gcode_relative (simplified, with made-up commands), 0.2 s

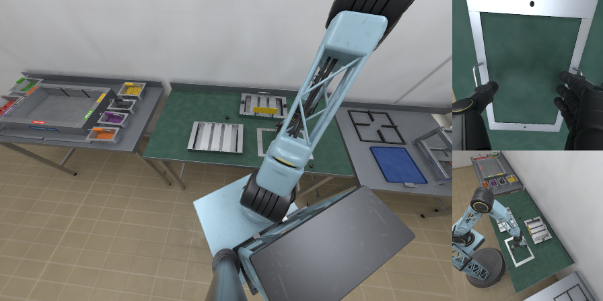R 335 -412 46, 0 0 -100, 86 -50 0, 119, tips 0 -72 176, 30 70 178, 0 70 179, -30 70 178. Base. Camera 1 173 836, 46 -23 -86, -44 -90 0

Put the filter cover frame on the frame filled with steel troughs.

G91 G1 X-1.3 Y-3.3 Z-11.4 A0.2 B0.1 C0.0 S119.3
